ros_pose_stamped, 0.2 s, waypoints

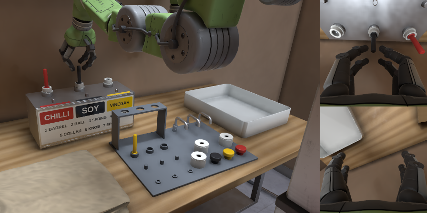R 718 -233 257, 0 0 -100, 39 92 0, 126, tips 18 -74 147, 18 74 147, -18 74 147, -18 -74 147. L 690 208 239, 42 0 -91, -1 100 0, 23, tips 18 19 146, 18 -20 147, -18 -19 146, -18 19 146. Base. Camera -247 537 501, 74 -55 -39, -57 -82 6
right_pose: {position: {x: 0.7182, y: -0.2328, z: 0.2572}, orientation: {x: -0.197, y: -0.980, z: -0.001, w: 0.001}}
right_gripper: {position: 0.1261}
right_thumb: {thumb_x: 0.0184, thumb_y: -0.0738, thumb_z: 0.1467}
right_index: {index_x: 0.0184, index_y: 0.0737, index_z: 0.1467}
right_middle: {middle_x: -0.0184, middle_y: 0.0737, middle_z: 0.1467}
right_ring: {ring_x: -0.0184, ring_y: -0.0737, ring_z: 0.1467}
left_pose: {position: {x: 0.6904, y: 0.2079, z: 0.2386}, orientation: {x: -0.006, y: 0.976, z: 0.000, w: 0.216}}
left_gripper: {position: 0.0234}
left_thumb: {thumb_x: 0.0185, thumb_y: 0.0195, thumb_z: 0.1462}
left_index: {index_x: 0.0184, index_y: -0.0200, index_z: 0.1470}
left_middle: {middle_x: -0.0184, middle_y: -0.0194, middle_z: 0.1464}
left_ring: {ring_x: -0.0184, ring_y: 0.0195, ring_z: 0.1463}
base: {forward: 0.0000, left: 0.0000, turn_left: 0.000}

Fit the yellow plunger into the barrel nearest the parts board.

right_pose: {position: {x: 0.7184, y: -0.2328, z: 0.2571}, orientation: {x: -0.197, y: -0.980, z: -0.001, w: 0.001}}
left_pose: {position: {x: 0.6900, y: 0.2074, z: 0.2497}, orientation: {x: -0.006, y: 0.976, z: 0.000, w: 0.216}}
left_gripper: {position: 0.0239}
left_thumb: {thumb_x: 0.0185, thumb_y: 0.0199, thumb_z: 0.1458}
left_index: {index_x: 0.0184, index_y: -0.0198, index_z: 0.1470}
left_middle: {middle_x: -0.0184, middle_y: -0.0194, middle_z: 0.1461}
left_ring: {ring_x: -0.0184, ring_y: 0.0187, ring_z: 0.1463}
base: {forward: 0.0001, left: 0.0000, turn_left: 0.000}
